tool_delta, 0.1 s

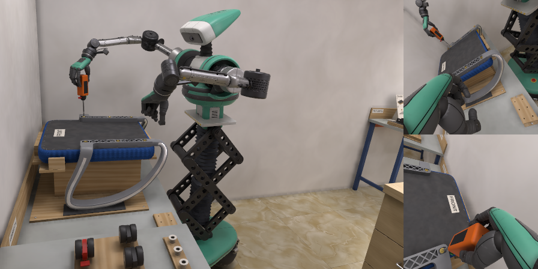R -596 289 1612, 2 100 1, -41 2 -91, 36, tips 15 17 124, 21 68 126, 5 69 125, -12 64 122, -27 63 110. L -126 302 1045, -1 100 0, 50 1 -86, 13, tips 17 -27 106, 17 -66 107, 6 -43 74, -10 -41 65, -21 -39 59. Base. Camera 739, 3 30 95, 99 -10 0

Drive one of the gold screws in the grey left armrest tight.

R501500500501499499486t502534490i500480493m500489496r501497499l500500500 L500500500500500500501t500500500i500500500m500500500l500500499 B500500500
